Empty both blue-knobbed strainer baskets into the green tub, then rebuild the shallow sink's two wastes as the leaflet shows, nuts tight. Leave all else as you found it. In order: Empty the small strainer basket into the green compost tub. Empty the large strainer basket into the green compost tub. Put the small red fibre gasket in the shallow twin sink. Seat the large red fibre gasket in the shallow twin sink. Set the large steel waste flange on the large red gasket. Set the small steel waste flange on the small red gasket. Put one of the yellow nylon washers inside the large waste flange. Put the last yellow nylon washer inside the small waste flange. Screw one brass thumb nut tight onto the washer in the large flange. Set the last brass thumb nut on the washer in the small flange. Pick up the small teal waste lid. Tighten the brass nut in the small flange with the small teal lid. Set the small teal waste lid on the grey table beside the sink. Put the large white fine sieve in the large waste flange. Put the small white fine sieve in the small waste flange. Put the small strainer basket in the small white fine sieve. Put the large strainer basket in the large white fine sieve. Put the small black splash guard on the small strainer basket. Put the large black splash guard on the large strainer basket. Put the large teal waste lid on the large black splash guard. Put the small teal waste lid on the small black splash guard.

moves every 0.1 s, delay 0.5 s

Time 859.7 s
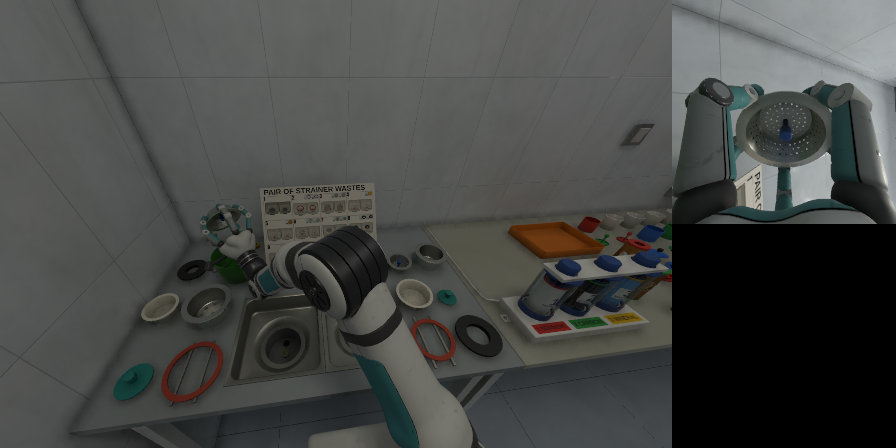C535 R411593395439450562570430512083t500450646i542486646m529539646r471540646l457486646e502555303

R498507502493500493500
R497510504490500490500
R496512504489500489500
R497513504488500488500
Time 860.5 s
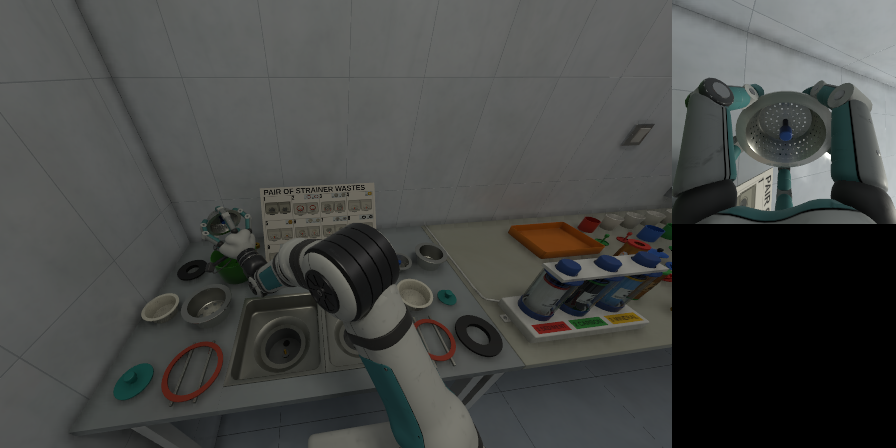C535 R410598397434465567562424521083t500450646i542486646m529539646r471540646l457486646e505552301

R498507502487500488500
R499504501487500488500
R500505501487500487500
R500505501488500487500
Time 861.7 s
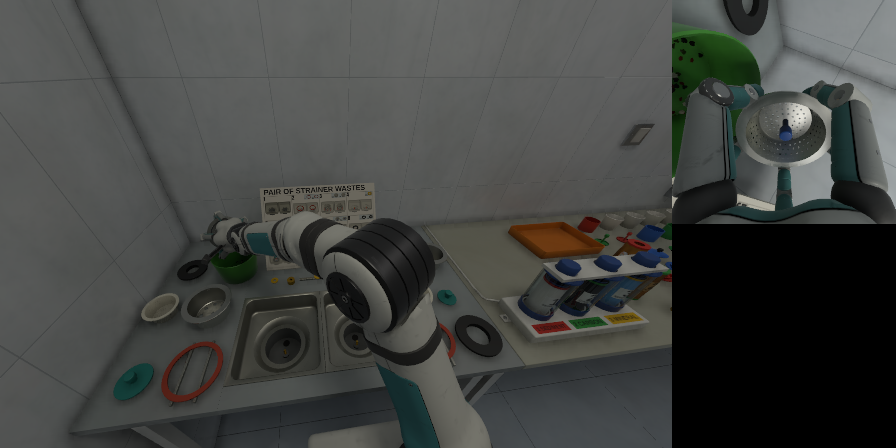C535 R406614401437545563515428567083t500450646i542486646m529539646r471540646l457486646e512546294

R504501497488500488500
R504501496489500489500
R503500497492500492500
R502499498495500495500
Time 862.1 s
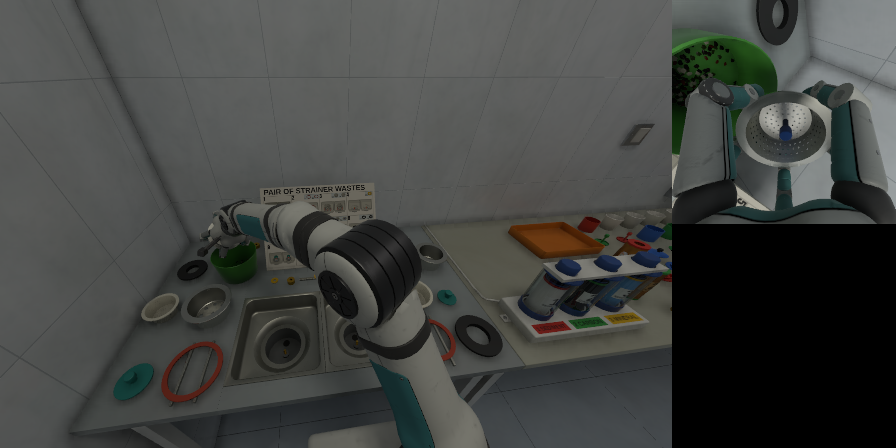C535 R406615400448568552503440580083t500450646i542486646m529539646r471540646l457486646e510548296

R502499498496500496500
hold
hold
hold
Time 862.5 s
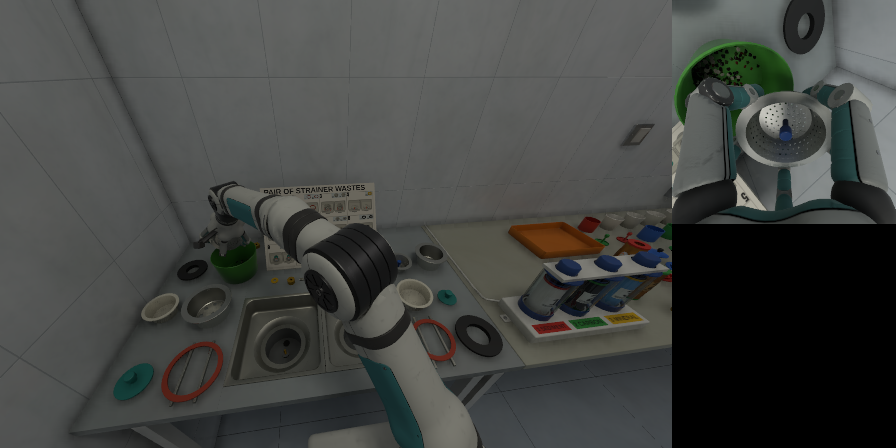C535 R408617398461583539494455589083t500450646i542486646m529539646r471540646l457486646e505553301

hold
hold
R501497499
R501493499e499495500
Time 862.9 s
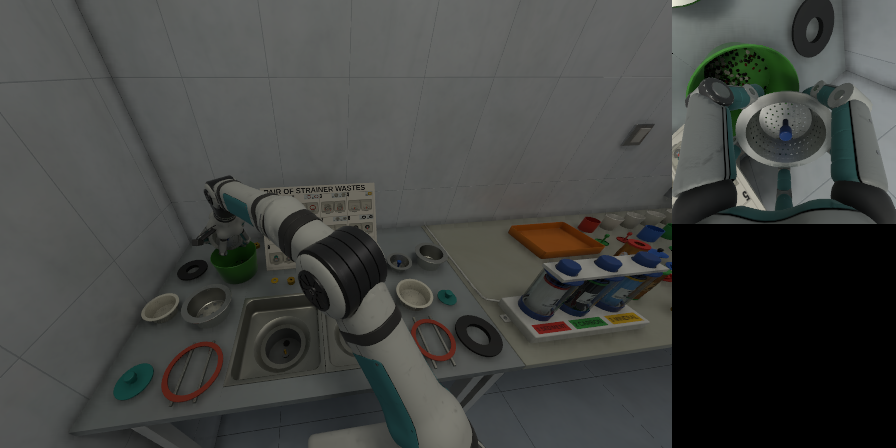C535 R408617398465587535492460591083t500450646i542486646m529539646r472540646l457486646e502556303

R501487499e499489500
R502482499e499483501
R502478499e499481501
R501473500e499480501
R501472499e499480501
R501475499e499480500
R501478499e499480500
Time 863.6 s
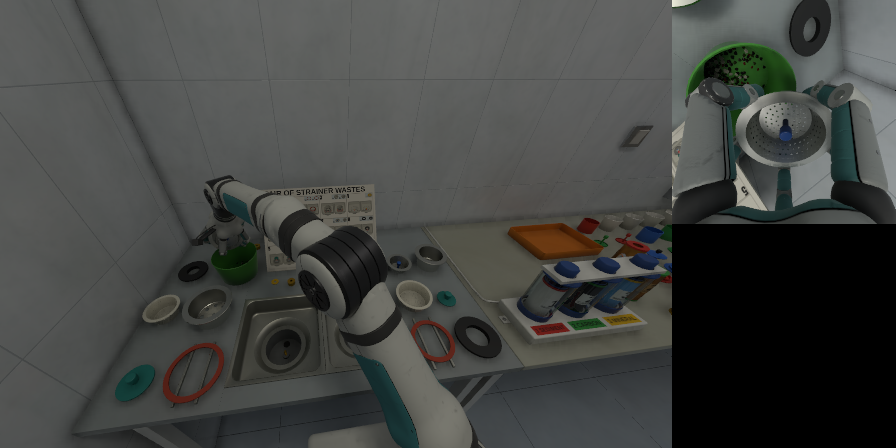C535 R408617398465587535492460591083t500450646i542486646m529539646r472540646l457486646e502555303

R501479499e499480501
R501478499e499480500
R502477499e499480500
R502478499e499480500
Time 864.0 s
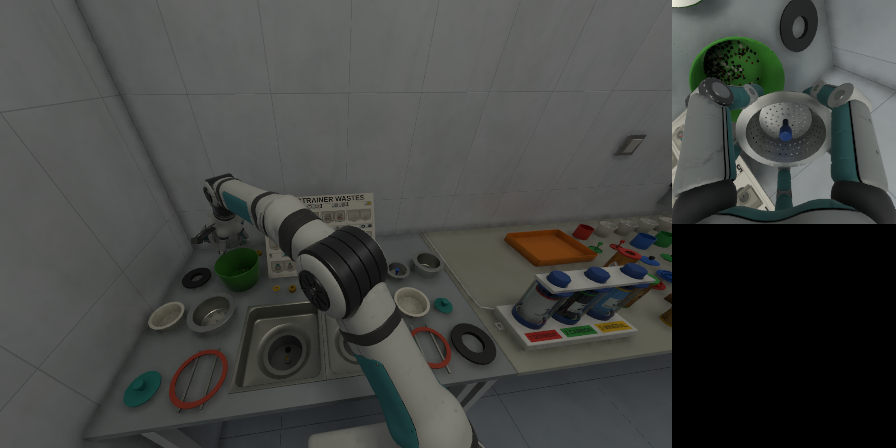C535 R408615398465587535492460591083t500450646i542486646m529539646r472540646l457486646e502555303

R501477499e499480500
R501478499e499480501
R501478499e499480500
R502477499e499480500
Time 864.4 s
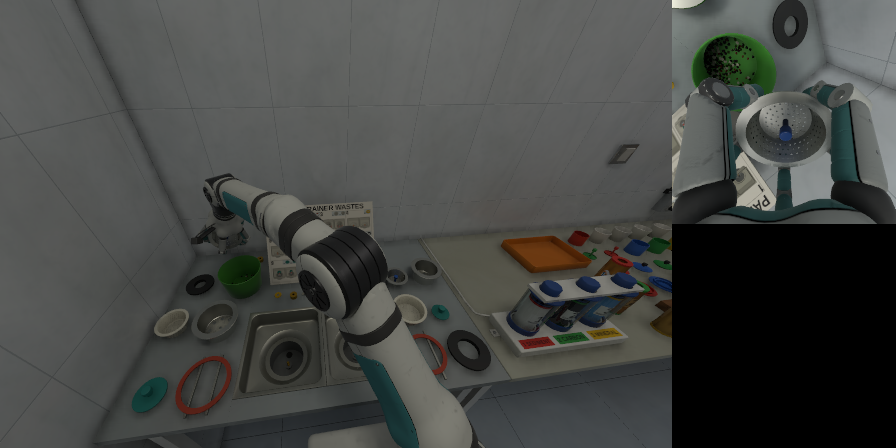C535 R408616398465587535492460591083t500450646i542486646m529539646r472540646l457486646e502555303

R502477499e499480500
R501478499e499480500
R501481499e499480501
R501486499m495493499r504495500l508502498e499483501
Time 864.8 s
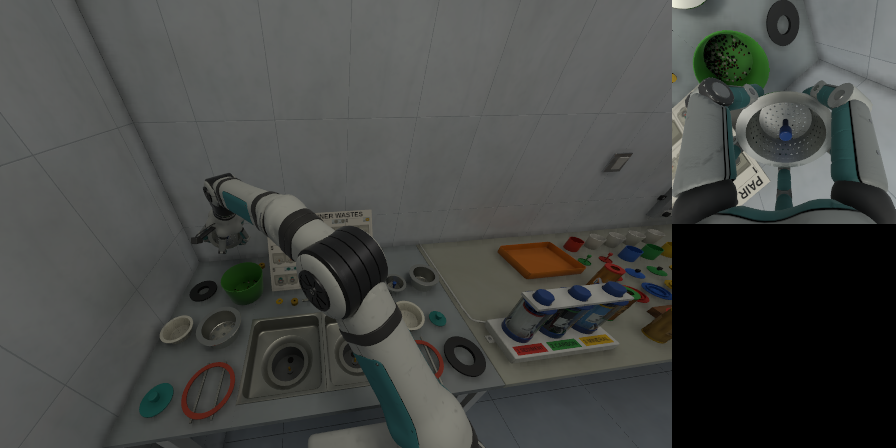C535 R408615398465587535492460591083t500450646i542486646m529539646r472540646l457486646e502554303

R501492499e499491501
hold
hold
hold
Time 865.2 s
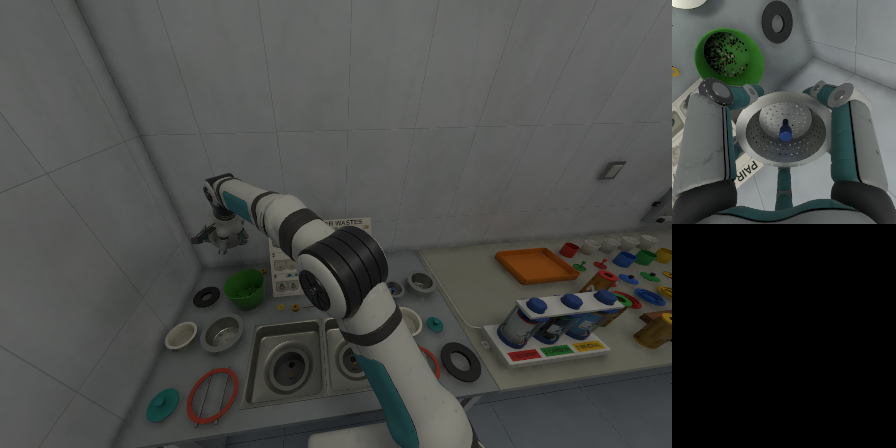C535 R409615398465587535492460591083t500450646i542486646m529539646r472540646l457486646e503554303

hold
R502498499
R505499499
R509501499
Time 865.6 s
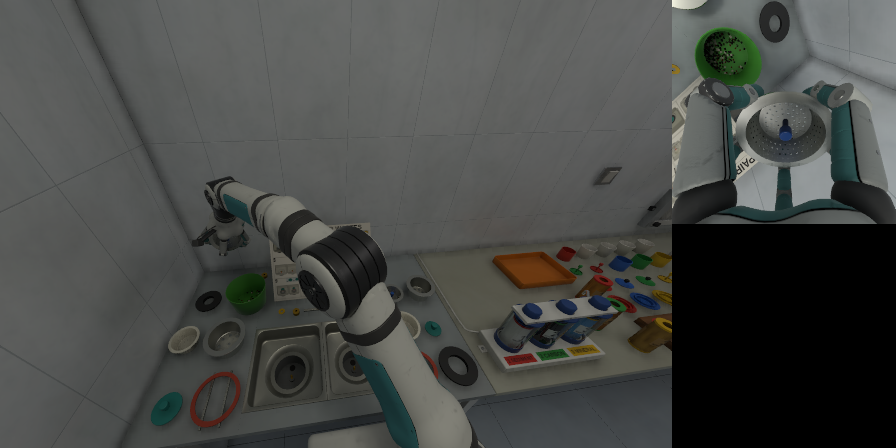C535 R408618398465587535492460591083t500450646i542486646m529539646r471540647l457486646e502556303

R518503498499500500500
R528506498498501499500
R539509500498501498500
R547513499498500497500
R551514499497500497500
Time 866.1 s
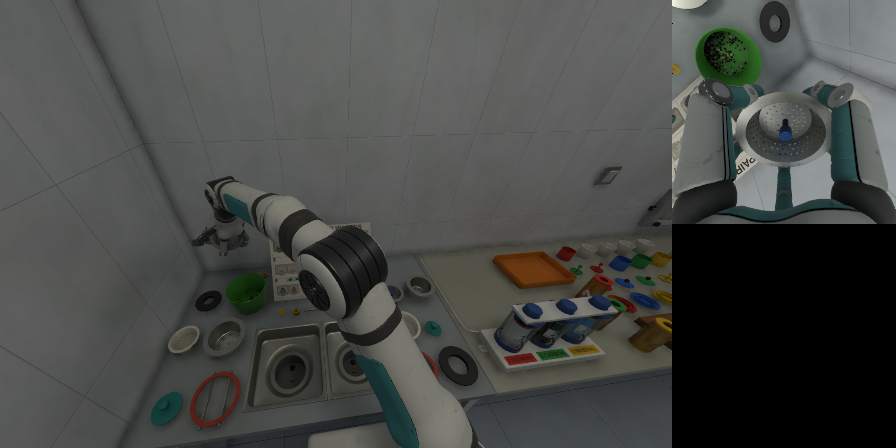C535 R409617398465587535492460591083t500450646i542486646m529539646r471540647l457486646e503555303

R552514499497501497500
R552515499497501497500
R552514499497501497500
R552514499497501497500
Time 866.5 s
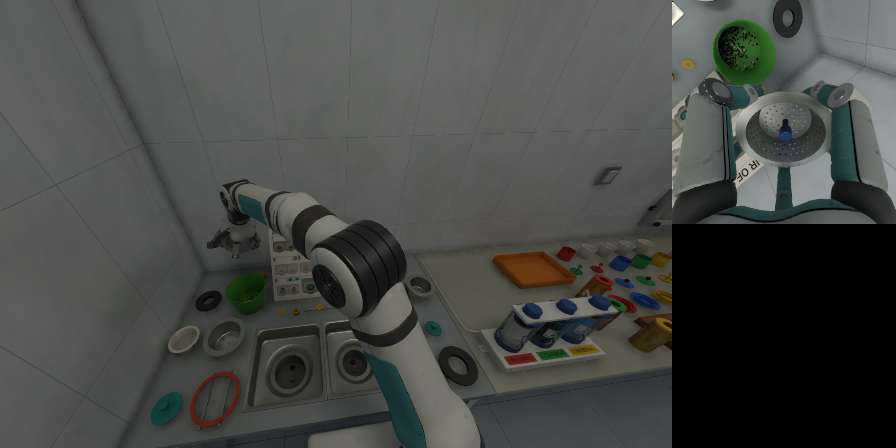C535 R420621398467588534492462592083t500450646i542486646m529539646r471540647l457486646e509551301

R552515499497500497500
R552515499497500497500
R552514499497501497500r504494499l508504498
R552514498497501497500
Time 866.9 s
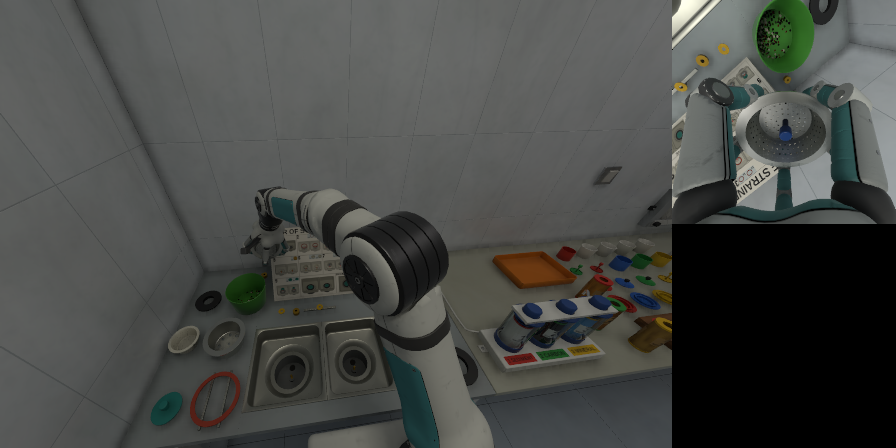C535 R443628398471591530491466594083t500450646i542486646m529539646r471540647l457486646e518545298

R552514499497501497500
R552515499497501497500
R552515499497501497500
R552515499497500497500
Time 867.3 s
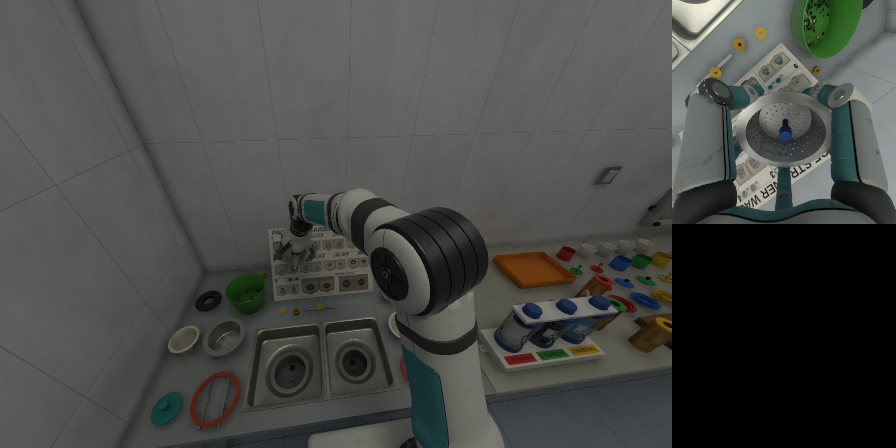C535 R465635398474593526490470595083t500450646i542486646m529539646r471540647l457486646e526543295

R552515499497500497500
R552515499497501497500
R552514499497501496500
R552515499497501496500
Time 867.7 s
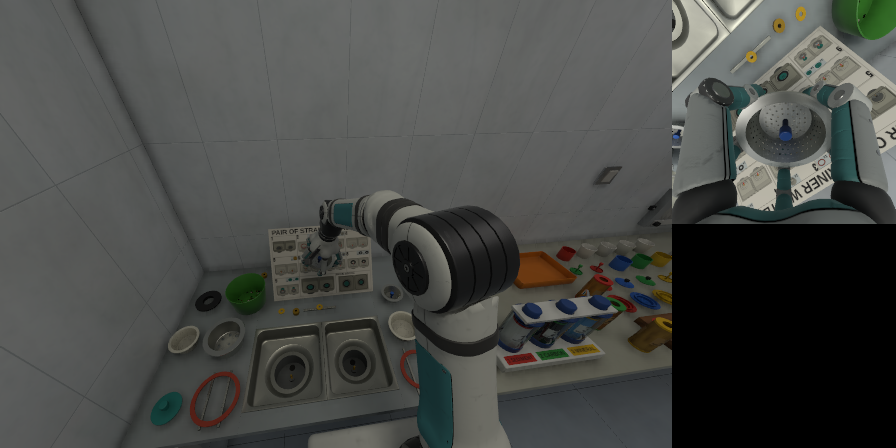C535 R488642397478595522490475596083t500450646i542486646m529539646r471540647l457486646e532541295

R552515500498501497500
R552516502498501497500
R551516506497501497500
R548517513496501497500
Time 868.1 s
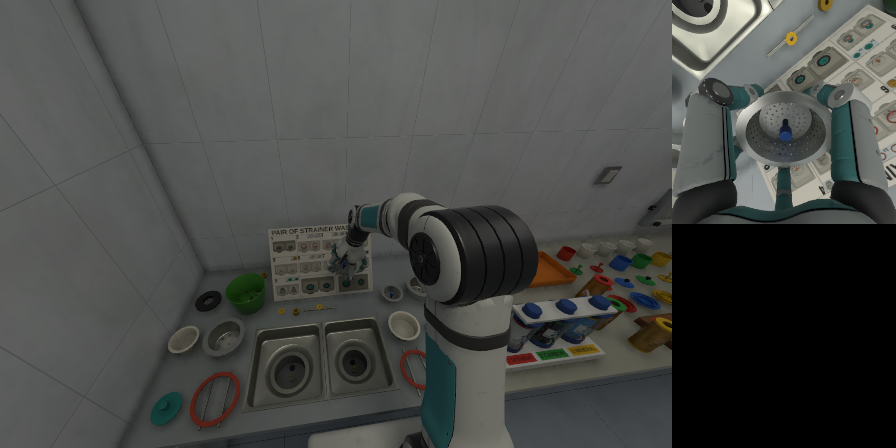C535 R511650397482597518490480597083t500450646i542486646m529539646r471540647l457486646e537541297

R545517520497500496500
R541517528497500496500
R535517534497501497500
R530517540497501497500
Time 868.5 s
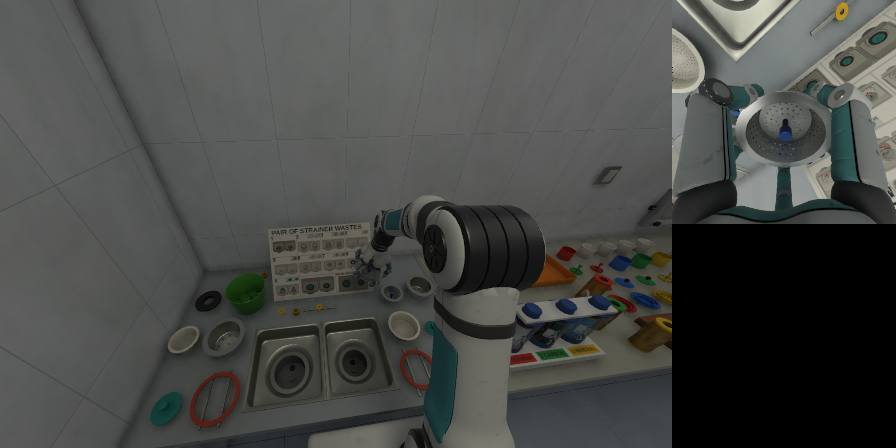C535 R533657397487598514490484598083t500450646i542486646m529539646r471540647l457486646e542543301

R524516544498501496500
R521515544498501496500
R519514543498501497500
R517515540498500498500
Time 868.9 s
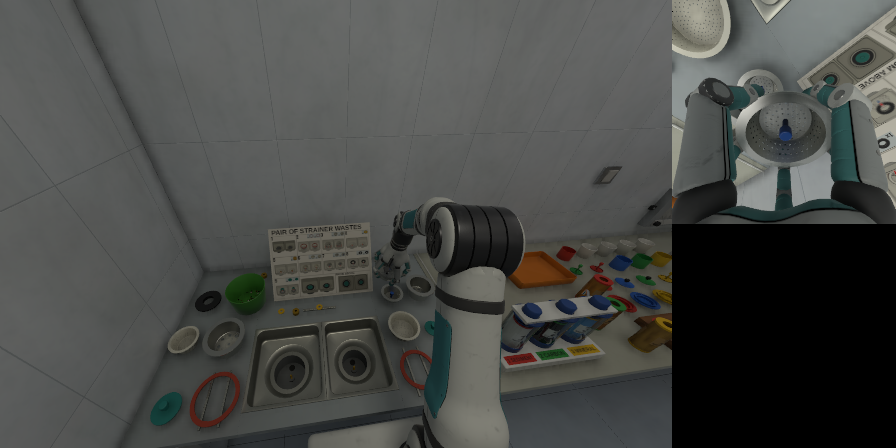C535 R553665406491599509490491599083t500450646i542486646m529539646r471540647l457486646e548551313

R514519533499500498500
R509523524500501498500
R504526512
R501526503500500499500
